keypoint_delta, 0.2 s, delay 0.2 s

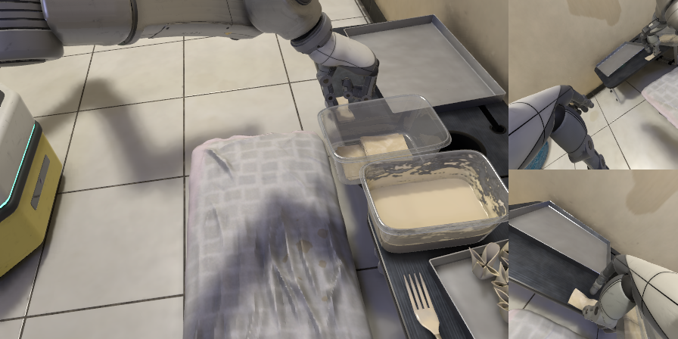R 121 494 594, 0 100 -1, 100 0 -1, 13, tips 15 30 134, 17 71 135, 6 47 79, -11 44 69. L -171 344 908, 0 100 0, -99 0 -11, 104, tips 9 10 133, 25 -112 135, 6 -113 135, -11 -113 131. Camera 750, -6 74 67, 100 8 0

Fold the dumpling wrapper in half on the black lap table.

R495495499522503502531495502t500500500i500500500m500500501r500500502 L500500500501500500501500500
